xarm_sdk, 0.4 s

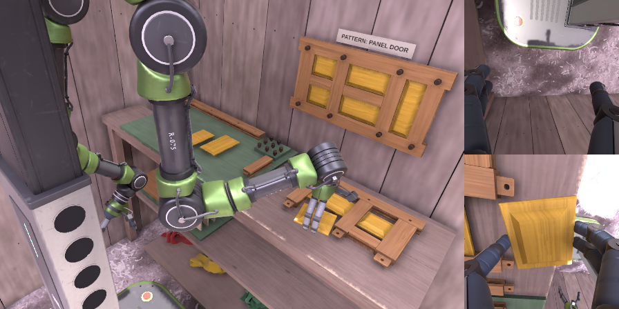R 412 -412 939, -2 1 -100, -97 -22 2, 78, tips 0 -48 145, 12 47 146, -12 47 146. L 109 220 619, -17 0 -98, -98 0 17, 126, tips 0 75 145, 12 -74 147, -12 -74 147. Base. Camera -263 -681 1574, 63 56 -54, 69 -73 5
right.set_servo_cartesian([411.8, -411.9, 939.4, 178.9, 0.7, -77.1])
right.set_gripper_position(526)
right.move_thumb(0.0, -47.8, 145.2)
right.move_index(11.5, 47.3, 146.3)
right.move_middle(-11.5, 47.3, 146.4)
left.set_servo_cartesian([109.4, 220.3, 618.7, 170.0, 0.1, -90.0])
left.set_gripper_position(850)
left.move_thumb(0.0, 75.2, 145.4)
left.move_index(11.5, -74.1, 146.5)
left.move_middle(-11.5, -74.1, 146.5)
base.move(0.0, 0.0, 0.0)

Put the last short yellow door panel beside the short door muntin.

right.set_servo_cartesian([410.8, -517.5, 912.4, 178.6, 0.3, -89.4])
right.set_gripper_position(427)
right.move_thumb(0.0, -24.4, 142.4)
right.move_index(11.5, 27.6, 144.4)
right.move_middle(-11.5, 26.6, 144.4)
left.set_servo_cartesian([109.4, 220.2, 618.8, 169.9, 0.1, -90.0])
base.move(0.1, -0.2, 0.0)
